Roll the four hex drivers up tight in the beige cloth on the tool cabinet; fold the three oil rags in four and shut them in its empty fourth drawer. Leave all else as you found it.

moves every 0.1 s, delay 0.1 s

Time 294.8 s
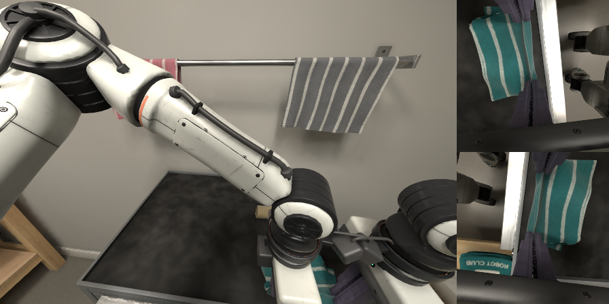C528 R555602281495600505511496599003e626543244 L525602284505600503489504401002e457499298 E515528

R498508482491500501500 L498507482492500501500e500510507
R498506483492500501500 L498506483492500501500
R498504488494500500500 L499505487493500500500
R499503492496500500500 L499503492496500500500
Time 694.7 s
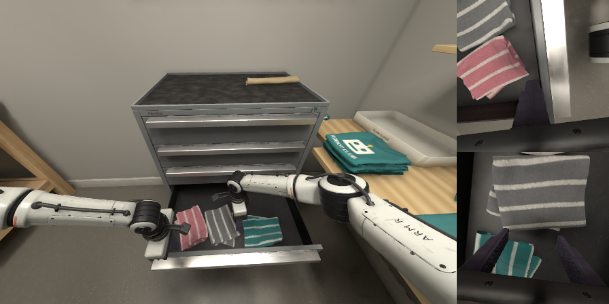C540 R509677335502600498485502599087e560573297 L452657300503600508506508401000e389549276 E497540

R500512500 L500487497503500501500
R500510500 L500485496504500501500
R500509500 L500485494504500500500
R500508500500501500500 L500488493504500500500
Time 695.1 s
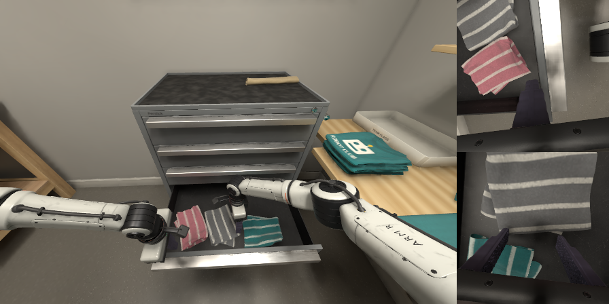C540 R509682335502600498485502599087e558576295 L452651298503599514506514401000e386547274 E497540

R500507500 L500493493504500500500
R500506501 L500496492504500500500
R499505500 L501499490503500501500
R500505500 L501500490504500501500
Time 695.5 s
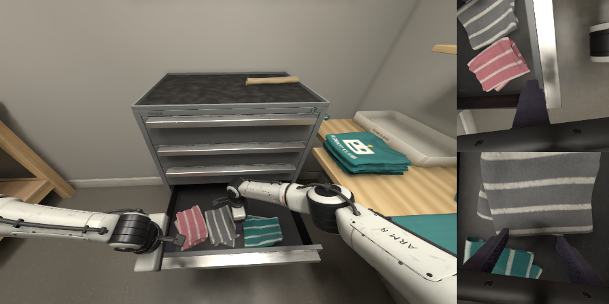C540 R509684335502600498485502599087e556577294 L452648295503598520506519402000e384547272 E497540

R501504499500500500497 L501500489504500500500
R501504499500500500490 L500500487504500500500
R501504499499500499497 L501500486504500500500
R501504498499500499504 L501500485504500500500
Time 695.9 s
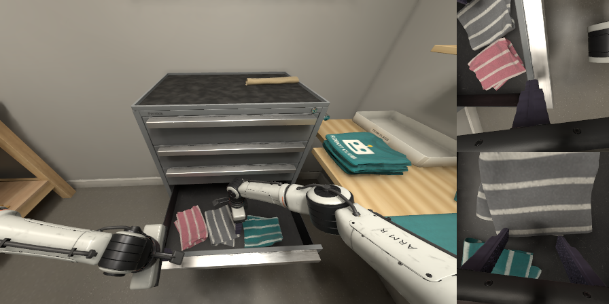C540 R509684336502600499485502599087e555578294 L452648289502596527506526404000e383551271 E497540

L501500485504500500500
R502504497500500500518 L501500486504500500500
R503505497 L500501487504500501500
R503504496499500499505 L500501487504500501500
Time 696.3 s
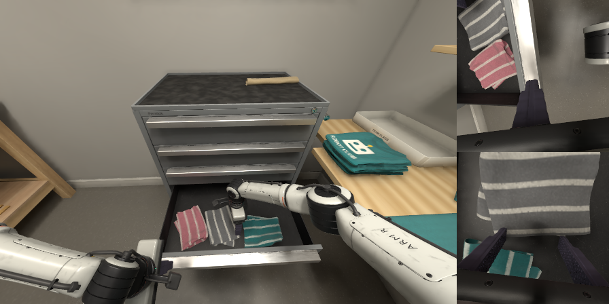C540 R509684336502600499485501599095e556578294 L453648283501594533506533406000e383555269 E497540

R503504496 L501501489504500500500e499514494
R503504496499500499505 L501501492504500500500e498515492
L500503492503500500500
R502504496499500499504 L500506493502500500500
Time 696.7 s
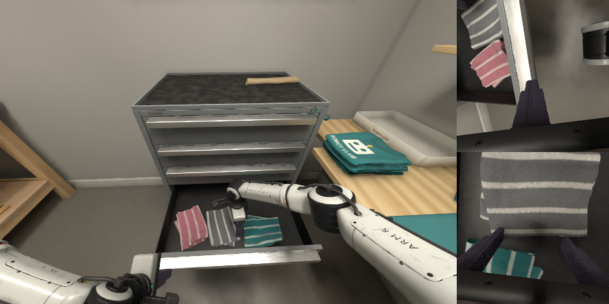C540 R509684335502600499486501599105e557578294 L453649278501592538506538408000e383561266 E497540

R503504495 L500510494502500500500e501514494
R503504495499500499505e500499501 L501514494502500500500e500520489
L500515495502500500500e501518489
R502504496499500500504 L500515496502500500500e503512495
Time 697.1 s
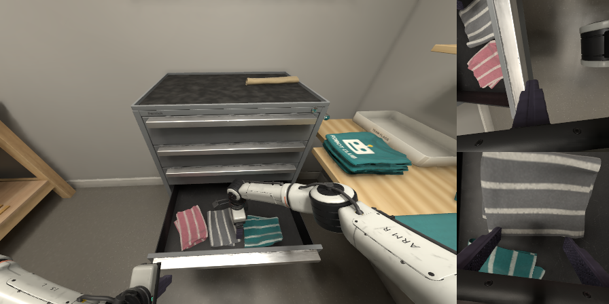C540 R509684334502600499486501599113e558577295 L453654276501591541506541409000e383568263 E497540

L500513498e504508499
R502504496499500499505 L500510500501500500500e502506499
R502504495 L500508501e501506497
R502504496499500499505 L500506502e500505495
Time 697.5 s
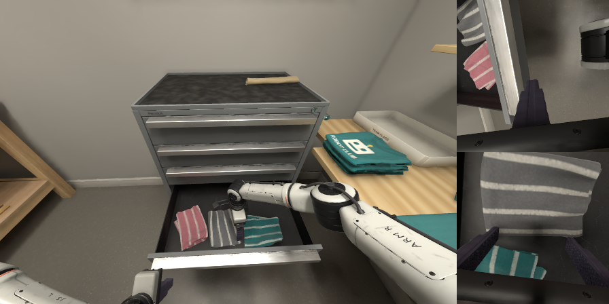C540 R510684333502600499486501599122e559576295 L453659275501590543506543410000e384571262 E497540

R502504496 L500506503e499503497
R503504496 L500505504e500501499
L500503504
L500502503
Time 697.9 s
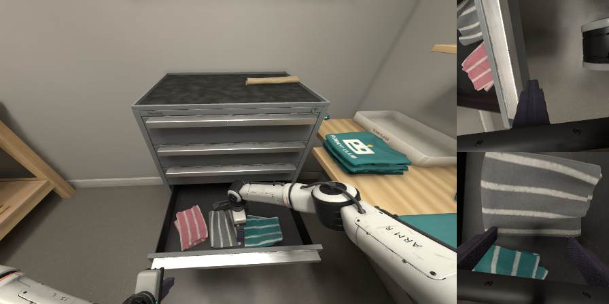C540 R510684332502600499486501599127e559576295 L453661277501590543506542410000e384572261 E497540

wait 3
R502503498
R502501498
R502497498
R501491498500500500500
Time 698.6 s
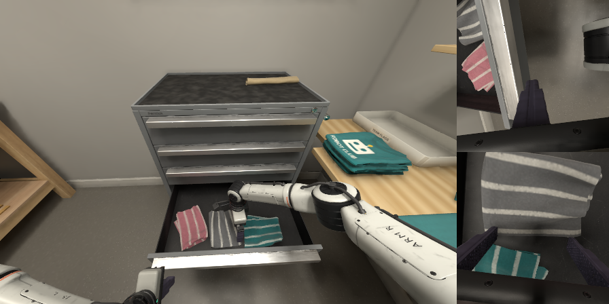C540 R510684332502600499486501599127e560576295 L453661277501590543506542410000e384572261 E497540

R500486500501500500500
R501485500501500500500
R500483500502500500500
R500480499503501501500
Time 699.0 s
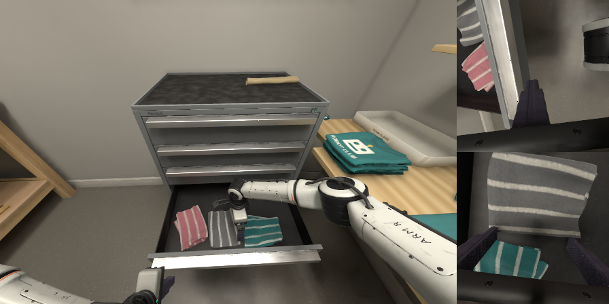C540 R510678332502600501486500599127e564572297 L453661277501590543506542410000e384572261 E497540

R501478499504501501500
R502476498504501501500e517483505
R502474497504501501500e516480505
R503471497504501501500
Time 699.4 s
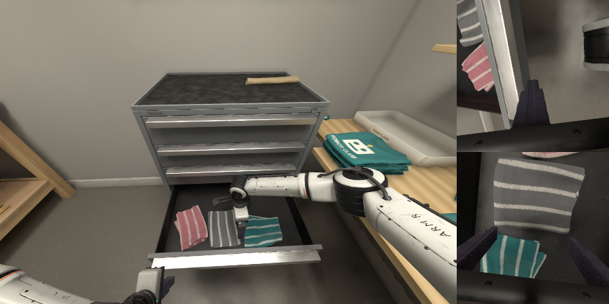C540 R510668331500600507487493599127e572564299 L453661277501590543506542410000e384572261 E497540

R503469496504501501500 L500500500
R503469495503501501500
R502476496502501500500
R501485498502500500500
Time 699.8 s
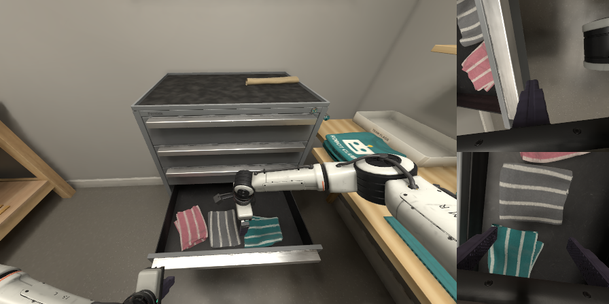C540 R512655329499599513489487598127e579558300 L453661277501590543506542410000e384572261 E497540

R500493499
hold
hold
R501498499
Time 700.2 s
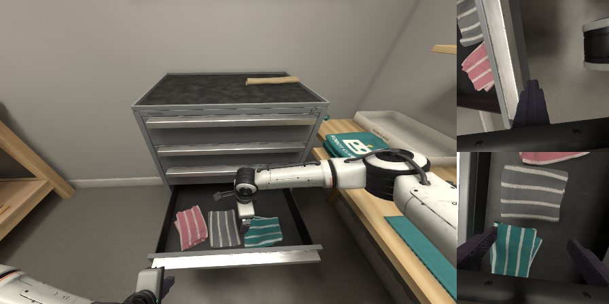C540 R512652329499599515489485598127e580556300 L453661277501590543506542410000e384572261 E497540

R503494498 L500500501
R506487498502501500500 L500500504
R508482497503501501500 L500500507
R509480496503501501500 L500500508
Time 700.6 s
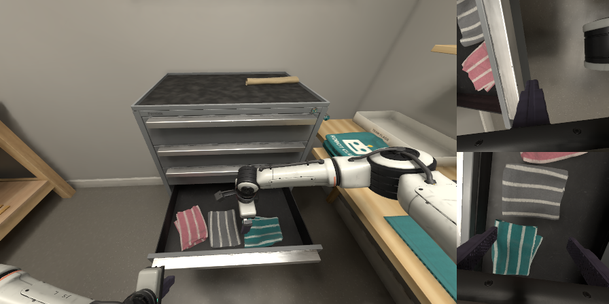C540 R514648328499599516489484598127e584554299 L453661278501590543506542410000e384572262 E497540

R510480496503500501500e513485498 L500500509
R510480496503500500500e515485497 L499500511
R511481496503501500500e514489496 L499500513501500500500
R511482496502501501500e514490495 L499500519503500501500
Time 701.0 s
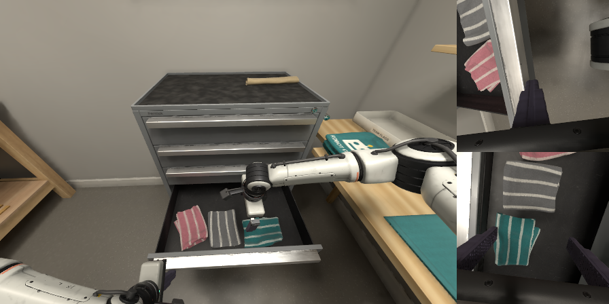C540 R518639326498598521490479597127e590548298 L453661282501591542506542409000e384570263 E497540

R512482496502501501500 L498500523503500501500
R512482495503501500500 L498500524503500500500
R511482495503500500500 L498500525504500500500
R512483495503500500500 L498500526504500500500
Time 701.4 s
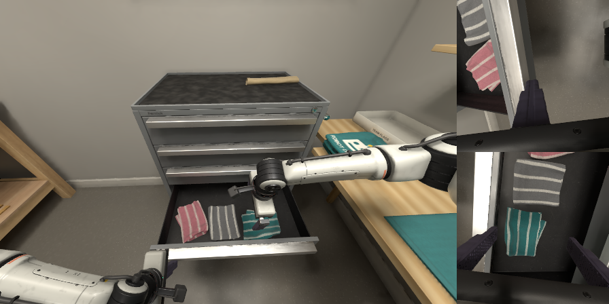C540 R523630324497597526492474596127e598543295 L453661290501589545505545411000e384569264 E497540

R513483496503501501500 L498501527504500500500
R512483496503501501500 L498501529505499501500e504497507
R513483496503500500500 L497501530506499501500e506498508
R514483495503500500500 L497500532506500500500
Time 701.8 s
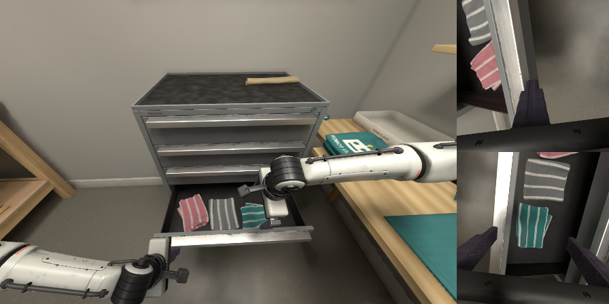C540 R529623322496595531493469595127e605540291 L452662301500586550506550414000e386568267 E497540

R514484495504501500500 L497501532506500500500
R514484495504501501500 L497501533506500501500
R515484495503500501500 L497501533505500501500
R515484495503500500500 L497501532505500501500
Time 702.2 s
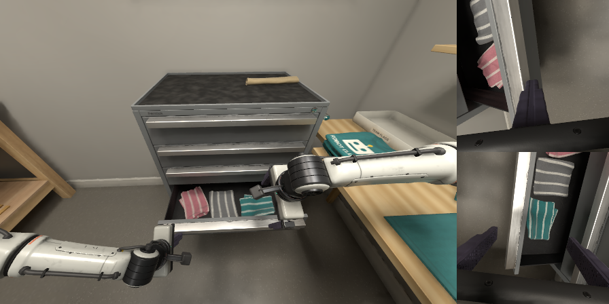C540 R534616320495593536494464593127e611538286 L451662313500583556505556417000e387568268 E497540

R514486495503500500500 L497500531505500501500e507500507
R511489496503500500500 L497500530506500500500e507500507
R507494498 L497500529506499500500
R503497499 L497500526505499501500
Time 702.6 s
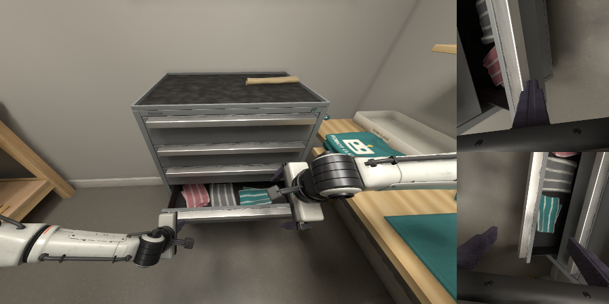C540 R541609318494591541494459591127e618535279 L450662327500578563505563422000e390567271 E497540

L497500524504500501500
L497500522
L497500522502500500500
L497500522503499500500
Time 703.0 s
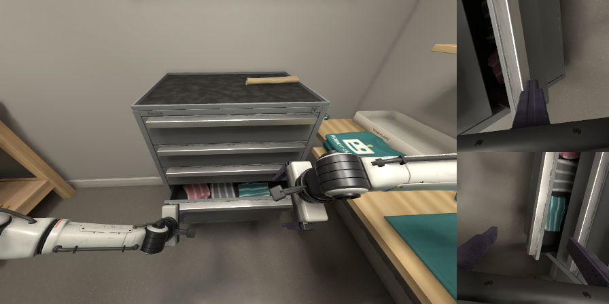C540 R541609318495591541494459591127e618535279 L450662337500575566504566425000e392568273 E497540

L497500521
L497501519502500501500
L497501518503500501500
L497500516e506499505
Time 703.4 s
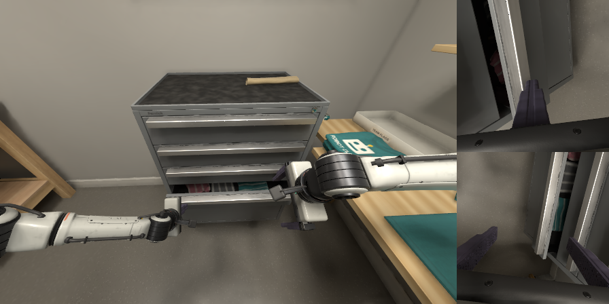C540 R541609318495591541494459591127e618535279 L449662346500573568504568427000e395569275 E497540

L497500515502499500500
L497500515
L497500513502500501500
L498500512
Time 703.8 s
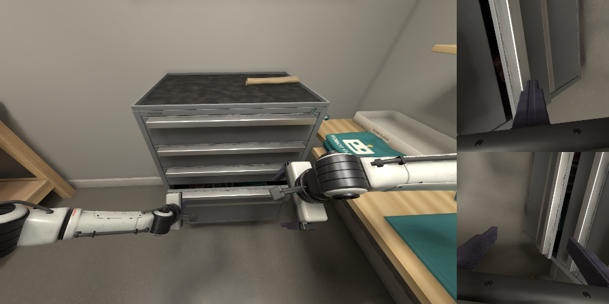C540 R541609318495591541494459591127e618535279 L449662352499571570505570429000e397568277 E497540

L498500511
L498500510
L498500510
L498500509
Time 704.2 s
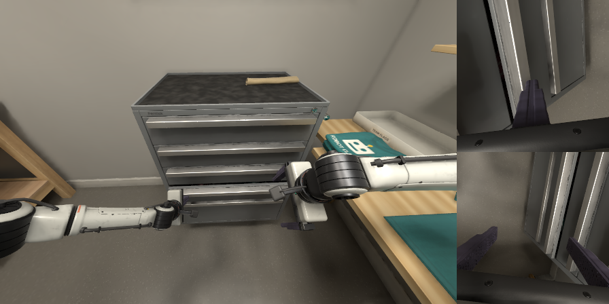C540 R541609318495591541494459591127e618535279 L449662356499571571504571429000e398569278 E497540

L498500508
L499500504
hold
hold
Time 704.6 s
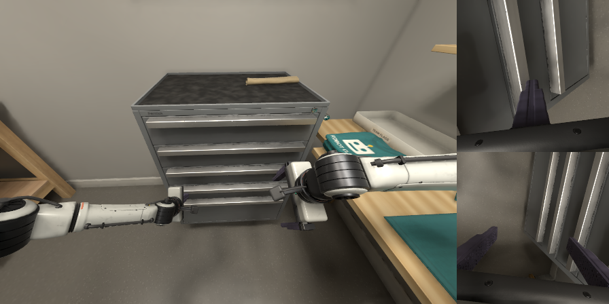C540 R541609318495591540494459591127e618535279 L448662358499571571504571430000e399568278 E497540

hold
L500500500
hold
L500500501
L500500502
L501500502
L501500503500500499500
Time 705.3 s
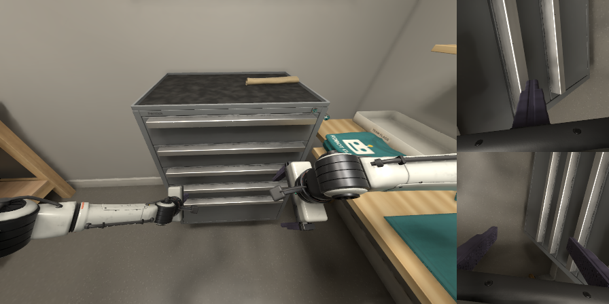C540 R541609318495591540494459591127e618535279 L448662359499571571504571430000e399568278 E497540

L500500503
L500501502
hold
L500500501
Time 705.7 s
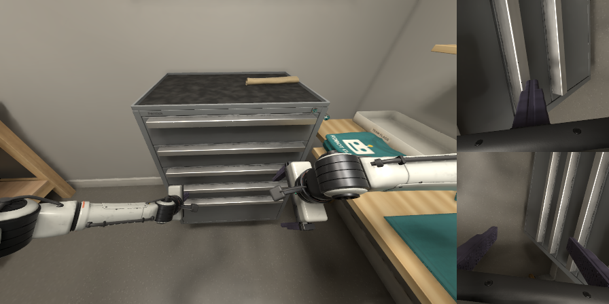C540 R541609318495591540494459591127e618535279 L448662360499571571505571430000e400569279 E497540

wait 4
L500500501
L500500502
L499500503
hold
hold
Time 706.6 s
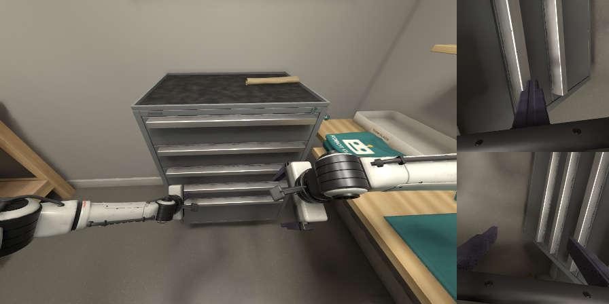C540 R541609318495591541494459591127e618535279 L448662360499571571505571429000e400568279 E497540

L499500504
L499500504500500501500
hold
L499500504500500500500
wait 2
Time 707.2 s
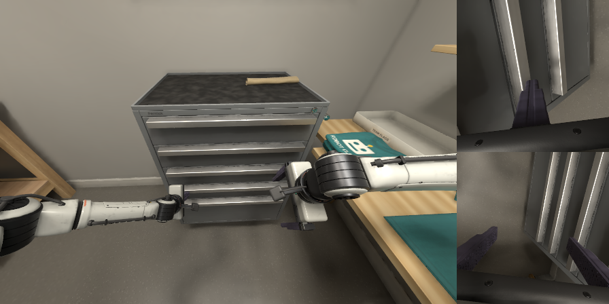C540 R541609318495591541494459591127e618535279 L448662360499571570505570429000e400568279 E497540

L499500502
L500500500
L500499495
L500498489e495497498
L501497484
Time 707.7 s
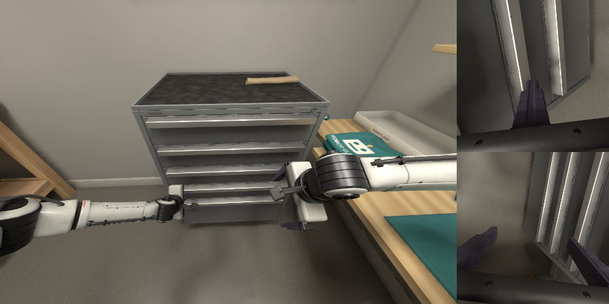C540 R541609318495591540494459591127e618535279 L448662359499571570505570429000e399568278 E497540

L501495483500500500510
L500495481499500500509
L501492479498500500517
L501486476497500500500
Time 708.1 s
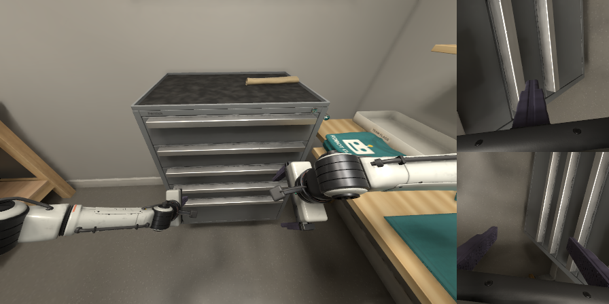C540 R541609318495591540494459591127e618535279 L449660351499572570505570428000e395566276 E497540

L501481473496500500525
L500478472496500500500e486483495
L500476473496500500525
L500476476495500500500
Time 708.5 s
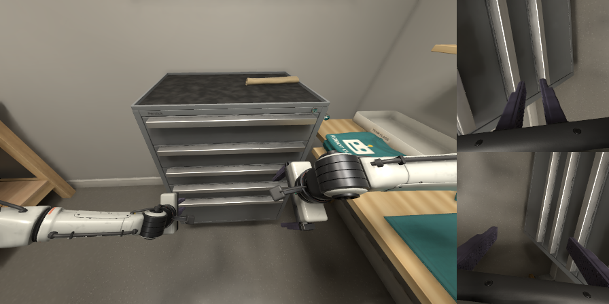C540 R541609318495591540494459591127e618535279 L449651339499575566505566425037e388560273 E497540

L500476479495500499516
L500476480494500499500
L500476480494500500516
L500475481494500500500
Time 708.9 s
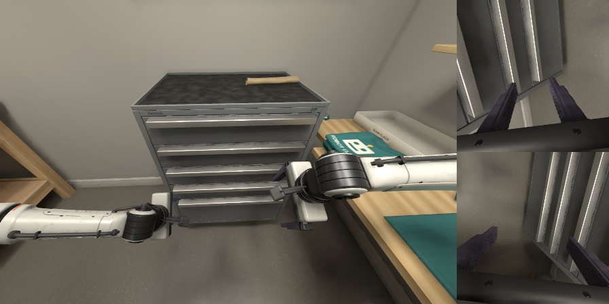C540 R541609318495591540494459591127e618535279 L449640329500580559505559420068e383552270 E497540

L500474482494500500517
L500473483494500500500e495479497
L500472483493500500516
L500471484493500500500
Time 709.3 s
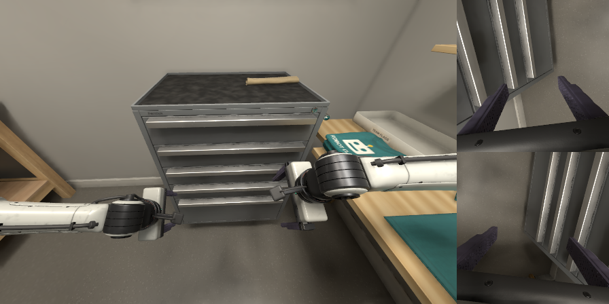C540 R541609318495591541494459591127e618535279 L449628321500585552505552415101e380544268 E497540

L500471485494499500516
L499470486494499500500
L499470488494500499506
L499477492495500499500
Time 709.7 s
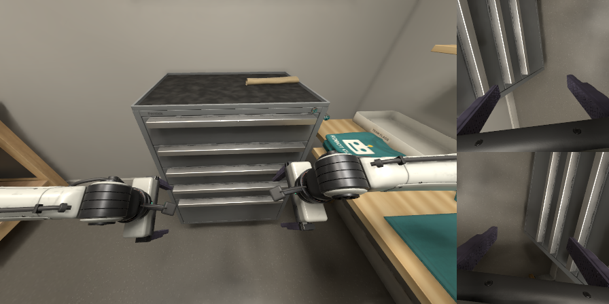C540 R541609318495591540494459591127e618535279 L449615314500590544506544410128e377536265 E497540

L500486495497500500500
L500494498
hold
hold
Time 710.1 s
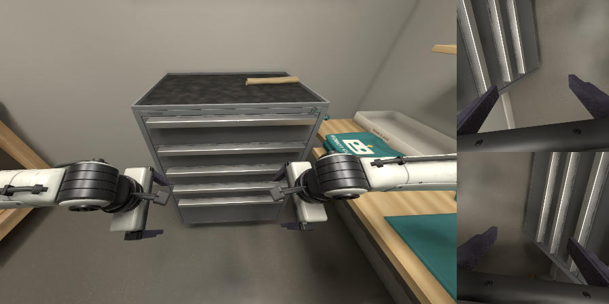C540 R541609318495591540494459591127e618535279 L449609312501592540506540409128e377534264 E497540

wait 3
L500501501
hold
L500500500
hold
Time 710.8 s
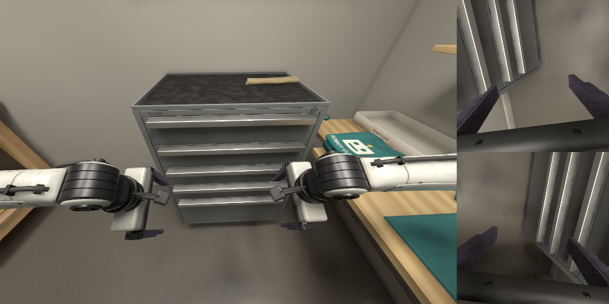C540 R541609318495591540494459591127e618535279 L449610313501592540506540409128e377534264 E497540

hold
hold
hold
hold
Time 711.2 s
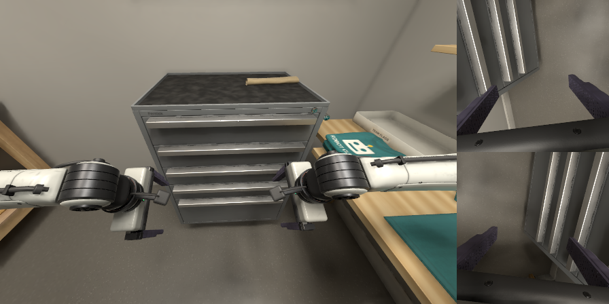C540 R541609318495591540494459591127e618535279 L449610313501591540506540409128e377534264 E497540

hold
hold
hold
hold
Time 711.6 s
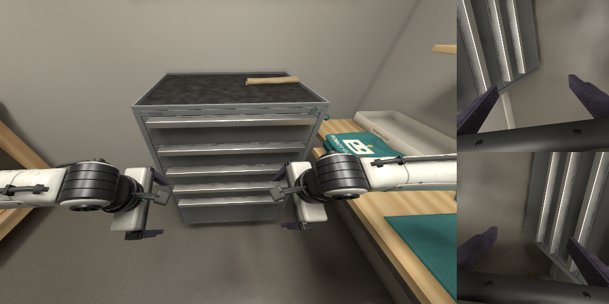C540 R541609318495591540494459591127e618535279 L449610313501591540506540409128e377534264 E497540

done
